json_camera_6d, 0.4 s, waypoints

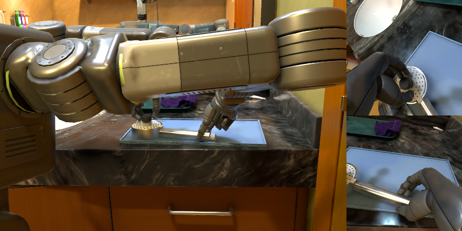R 81 46 897, -43 80 42, 37 -27 89, 19, tips 16 27 124, 24 60 125, 7 62 125, -10 43 56, -22 42 51. L -75 -1 948, 17 97 20, 85 -5 -52, 35, tips 15 -22 124, 24 -72 126, 6 -71 125, -10 -40 66, -21 -39 59. Base. Camera 322, -4 -96 -27
{"right": {"position": [0.081, 0.046, 0.897], "rotation": [-0.824, -0.538, 0.177, 0.366, -0.267, 0.891], "gripper": 0.019, "thumb": [0.016, 0.027, 0.124], "index": [0.024, 0.060, 0.125], "middle": [0.007, 0.062, 0.125], "ring": [-0.010, 0.043, 0.056], "little": [-0.022, 0.042, 0.051]}, "left": {"position": [-0.075, -0.001, 0.948], "rotation": [0.492, -0.256, 0.832, 0.853, -0.048, -0.519], "gripper": 0.035, "thumb": [0.015, -0.022, 0.124], "index": [0.024, -0.072, 0.126], "middle": [0.006, -0.071, 0.125], "ring": [-0.010, -0.040, 0.066], "little": [-0.021, -0.039, 0.059]}, "base": [0.000, 0.000, 0.000]}

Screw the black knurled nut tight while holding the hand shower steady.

{"right": {"position": [0.081, 0.046, 0.897], "rotation": [-0.824, -0.539, 0.178, 0.367, -0.266, 0.891], "gripper": 0.004, "thumb": [0.017, 0.043, 0.120], "index": [0.023, 0.055, 0.123], "middle": [0.006, 0.053, 0.121], "ring": [-0.010, 0.043, 0.056], "little": [-0.021, 0.042, 0.051]}, "left": {"position": [-0.078, 0.000, 0.945], "rotation": [0.509, -0.253, 0.823, 0.844, -0.042, -0.534], "gripper": 0.024, "thumb": [0.015, -0.027, 0.124], "index": [0.024, -0.066, 0.126], "middle": [0.006, -0.066, 0.125], "ring": [-0.010, -0.040, 0.066], "little": [-0.021, -0.039, 0.060]}, "base": [0.000, 0.000, 0.000]}
